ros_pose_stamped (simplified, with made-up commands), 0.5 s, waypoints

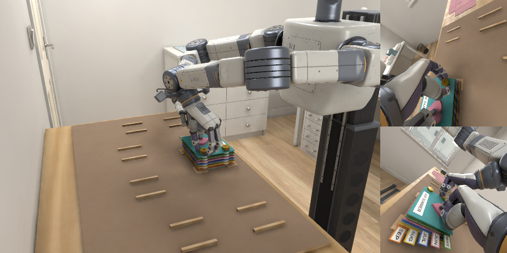R 461 -34 76, 0 51 -86, 0 86 51, 0, tips 21 44 81, 17 50 125, 6 43 75, -10 40 66, -22 39 60. L 480 51 74, 0 -1 -100, 53 -85 1, 24, tips 17 -28 124, 24 -67 125, 6 -66 124, -10 -43 56, -22 -42 51. Base. Camera 815 876 518, -31 -87 -39, -94 34 -2
right_pose: {position: {x: 0.4610, y: -0.0342, z: 0.0764}, orientation: {x: 0.003, y: 0.964, z: 0.265, w: 0.000}}
right_gripper: {position: 0.0000}
right_thumb: {thumb_x: 0.0207, thumb_y: 0.0442, thumb_z: 0.0807}
right_index: {index_x: 0.0169, index_y: 0.0503, index_z: 0.1252}
right_middle: {middle_x: 0.0060, middle_y: 0.0431, middle_z: 0.0747}
right_ring: {ring_x: -0.0101, ring_y: 0.0399, ring_z: 0.0663}
right_little: {little_x: -0.0222, little_y: 0.0389, little_z: 0.0598}
left_pose: {position: {x: 0.4799, y: 0.0509, z: 0.0739}, orientation: {x: 0.961, y: 0.277, z: -0.002, w: 0.004}}
left_gripper: {position: 0.0238}
left_thumb: {thumb_x: 0.0167, thumb_y: -0.0276, thumb_z: 0.1236}
left_index: {index_x: 0.0235, index_y: -0.0666, index_z: 0.1251}
left_middle: {middle_x: 0.0056, middle_y: -0.0661, middle_z: 0.1245}
left_ring: {ring_x: -0.0100, ring_y: -0.0432, ring_z: 0.0557}
left_little: {little_x: -0.0221, little_y: -0.0421, little_z: 0.0510}
base: {forward: 0.0000, left: 0.0000, turn_left: 0.000}

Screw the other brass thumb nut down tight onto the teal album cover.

right_pose: {position: {x: 0.4605, y: -0.0347, z: 0.0736}, orientation: {x: 0.010, y: 0.965, z: 0.262, w: -0.001}}
right_thumb: {thumb_x: 0.0213, thumb_y: 0.0445, thumb_z: 0.0808}
right_index: {index_x: 0.0157, index_y: 0.0535, index_z: 0.1253}
right_middle: {middle_x: 0.0063, middle_y: 0.0433, middle_z: 0.0751}
right_ring: {ring_x: -0.0101, ring_y: 0.0399, ring_z: 0.0662}
right_little: {little_x: -0.0221, little_y: 0.0381, little_z: 0.0604}
left_pose: {position: {x: 0.4798, y: 0.0506, z: 0.0738}, orientation: {x: 0.864, y: 0.503, z: -0.003, w: 0.005}}
left_gripper: {position: 0.0287}
left_thumb: {thumb_x: 0.0151, thumb_y: -0.0251, thumb_z: 0.1246}
left_index: {index_x: 0.0235, index_y: -0.0681, index_z: 0.1251}
left_middle: {middle_x: 0.0066, middle_y: -0.0684, middle_z: 0.1255}
left_ring: {ring_x: -0.0100, ring_y: -0.0411, ring_z: 0.0630}
left_little: {little_x: -0.0211, little_y: -0.0391, little_z: 0.0586}
base: {forward: 0.0000, left: 0.0005, turn_left: 0.000}
